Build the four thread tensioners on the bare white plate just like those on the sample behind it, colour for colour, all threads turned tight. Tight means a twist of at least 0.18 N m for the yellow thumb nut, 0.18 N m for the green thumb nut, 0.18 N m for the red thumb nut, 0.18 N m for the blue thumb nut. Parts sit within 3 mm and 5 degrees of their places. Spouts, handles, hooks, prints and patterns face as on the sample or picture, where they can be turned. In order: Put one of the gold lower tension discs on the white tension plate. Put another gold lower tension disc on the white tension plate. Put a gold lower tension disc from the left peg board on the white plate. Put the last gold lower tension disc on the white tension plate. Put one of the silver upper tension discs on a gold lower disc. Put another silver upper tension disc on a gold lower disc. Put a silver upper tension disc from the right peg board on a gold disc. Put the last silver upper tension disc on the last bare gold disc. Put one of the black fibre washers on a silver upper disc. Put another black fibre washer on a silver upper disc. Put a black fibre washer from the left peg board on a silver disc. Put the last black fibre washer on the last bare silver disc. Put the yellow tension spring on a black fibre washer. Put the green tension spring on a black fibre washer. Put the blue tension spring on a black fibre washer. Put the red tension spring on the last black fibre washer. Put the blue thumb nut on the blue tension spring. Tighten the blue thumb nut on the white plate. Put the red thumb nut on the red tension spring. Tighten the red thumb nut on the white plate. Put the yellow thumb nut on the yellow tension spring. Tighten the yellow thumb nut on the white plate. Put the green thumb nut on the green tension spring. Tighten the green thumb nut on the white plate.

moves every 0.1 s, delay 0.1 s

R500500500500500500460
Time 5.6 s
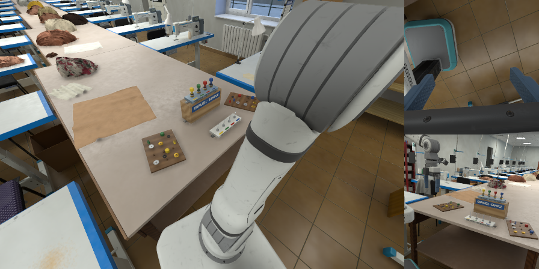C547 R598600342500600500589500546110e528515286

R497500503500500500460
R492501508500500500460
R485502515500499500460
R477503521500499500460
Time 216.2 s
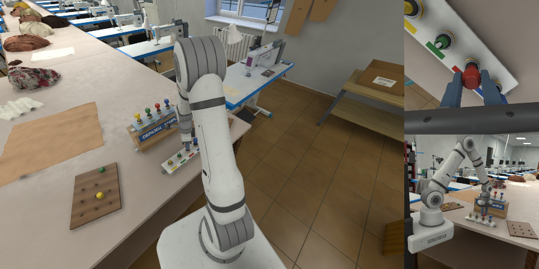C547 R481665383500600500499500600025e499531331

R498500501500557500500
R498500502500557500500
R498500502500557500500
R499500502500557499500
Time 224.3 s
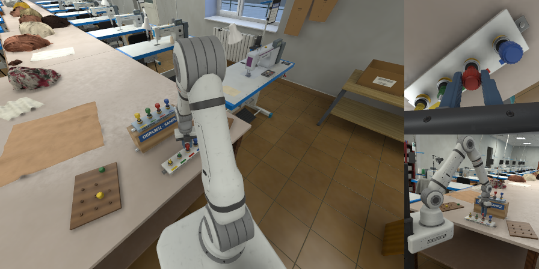C547 R481665383500600500599500510026e499531331

R500499502501556500500
R500499502501556499500
R500499502500556499500
R500499502500556499500
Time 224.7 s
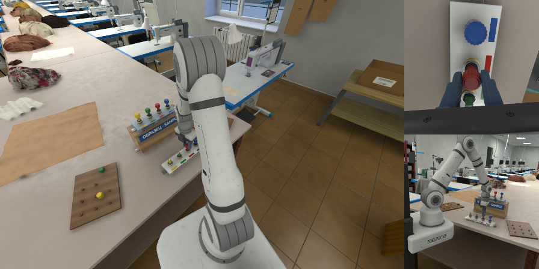C547 R481665383500600500567500425026e499531331

R501499502500556499500
R501499501500555499500
R501499501500555499500
R501499501500556499500
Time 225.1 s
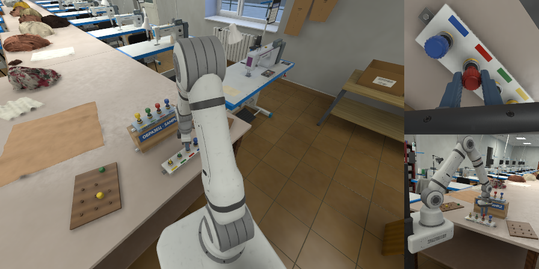C547 R481665383500600500490500401026e499531331

R501499501500556499500
R501499501500556499500
R501499501500552499510
R501499501500532500504
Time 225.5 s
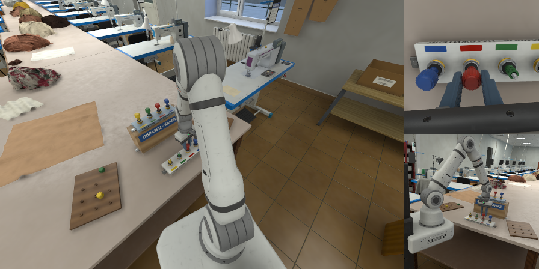C547 R481665383500600500421500439026e499531331

R500499500500512500500
hold
hold
hold
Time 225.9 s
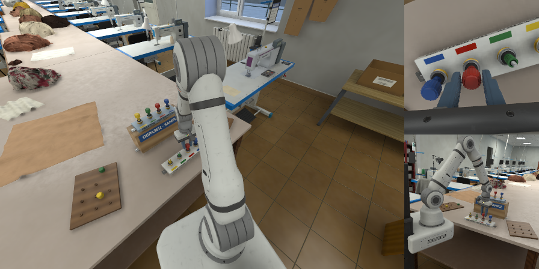C547 R481665383500600500415500448030e499531331

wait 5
R500501500
hold
hold
hold
R500499500500475500500
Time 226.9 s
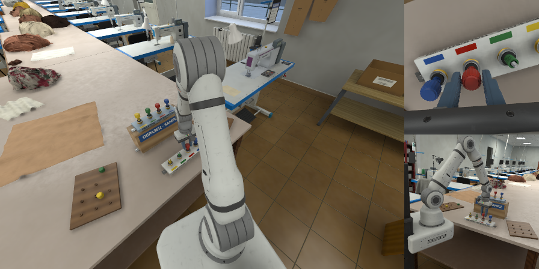C547 R481665383500600500415500448030e499531331

R500499500500450500500
R500500500500441500500
R500500500500441500500
R500500500500440500500
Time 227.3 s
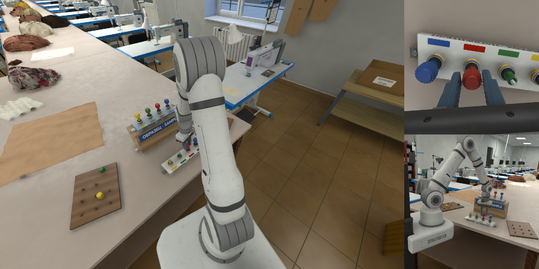C547 R481665383500600500468500405030e498531331

R500499500500440500500
R501499500500441500500
R501500500500441500500
R500500500499440500500
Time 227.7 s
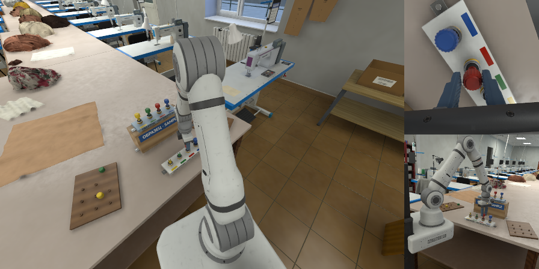C547 R481665383500600500553500415030e499531331

R500500499499440500500
R500500500500440501500
R500500500500441501500
R500500500500441500500
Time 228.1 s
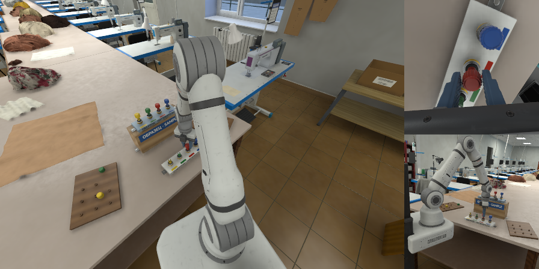C547 R481665383500600500597500478030e499531331

R500500500500440500500
R500499500500440500500
R500499500500440500500
R500500500500440500500
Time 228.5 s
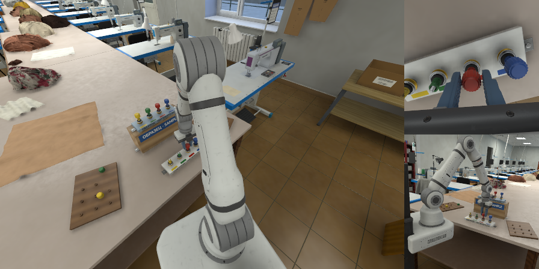C547 R481665383500600500571500570030e499531331

R500500500500441500500
R500500500500441500500
R500500500500440500500
R500500500500440500500
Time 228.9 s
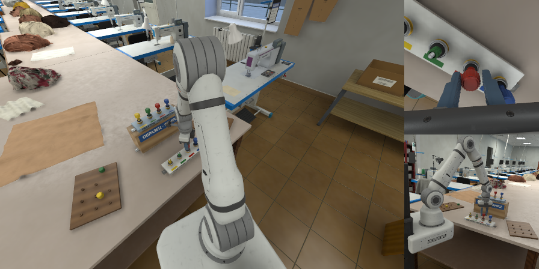C547 R481665383500600500490500600030e498531331

R500500500500441500500
R500499499500441500500
R500499499500440500500
R500500500500440501500
